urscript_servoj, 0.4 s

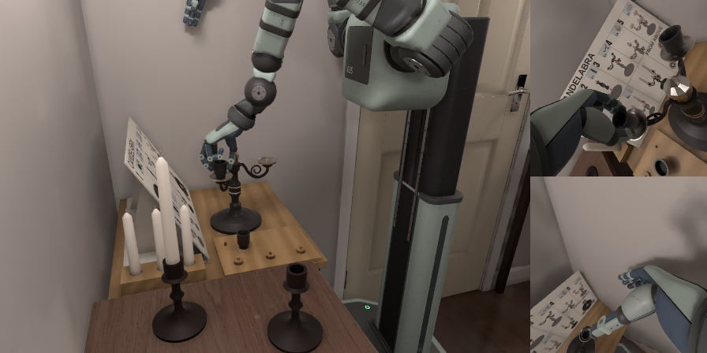R joints 170 -1 14 95 38 -50 68, 517 -206 539, 32 33 -89, 20 -94 -28, 81, tips 13 -10 103, 18 89 104, 3 90 105, -11 90 102. L joints 126 0 36 118 32 24 6, 471 41 202, 0 0 -100, -98 19 0, 28, tips 12 -20 105, 20 -61 106, 5 -61 105, -9 -34 55. Torso joints 807. Base. Camera 515 884 515, -16 -91 -38, -98 18 -1
servoj([2.9726, -0.0229, 0.2452, 1.6643, 0.6632, -0.8713, 1.1791]) # right
rq_move(0) # right
set_thumb([0.013, -0.010, 0.103]) # right
set_index([0.018, 0.089, 0.104]) # right
set_middle([0.003, 0.090, 0.105]) # right
set_ring([-0.011, 0.090, 0.102]) # right
servoj([2.1992, -0.0035, 0.6255, 2.0534, 0.5657, 0.4263, 0.1035]) # left
rq_move(165) # left
set_thumb([0.012, -0.020, 0.105]) # left
set_index([0.020, -0.061, 0.106]) # left
set_middle([0.005, -0.061, 0.105]) # left
set_ring([-0.009, -0.034, 0.055]) # left
set_torso([0.807])
set_base([0.000, 0.000, 0.0000])

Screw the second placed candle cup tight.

servoj([2.9712, -0.0251, 0.2460, 1.6617, 0.6636, -0.8735, 1.1794]) # right
servoj([2.2012, 0.0175, 0.6121, 2.0527, 0.5237, 0.4193, 0.0319]) # left
rq_move(219) # left
set_thumb([0.014, -0.032, 0.102]) # left
set_index([0.020, -0.053, 0.104]) # left
set_middle([0.005, -0.056, 0.104]) # left
set_ring([-0.009, -0.034, 0.053]) # left
set_base([0.000, 0.000, -0.0001])
